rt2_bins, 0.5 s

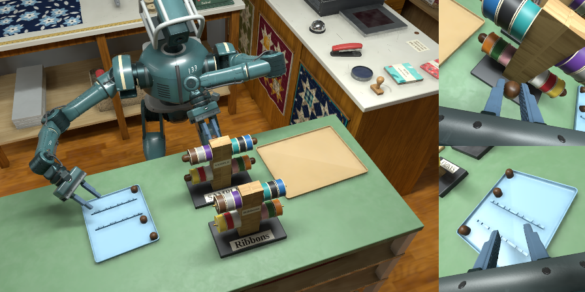R 558 -366 88, 37 64 -68, 83 -55 -6, 39. L 430 83 176, 67 23 -70, 45 -88 14, 25. Base. Camera 1439 -101 1219, -67 14 -73, 21 98 -1

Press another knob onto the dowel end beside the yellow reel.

0 128 128 128 128 128 128 165 128 128 128 128 128 128 220 125 148 151
